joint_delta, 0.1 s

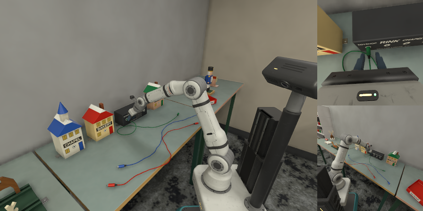R joints 38 23 98 -3 23 5, 579 -408 72, 46 -38 -80, -65 -76 -1, 32. Torso joints 351. Base. Camera 421 657 673, -4 -90 -42, -100 3 2

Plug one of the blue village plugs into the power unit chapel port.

R515447553426505607500 B500500500
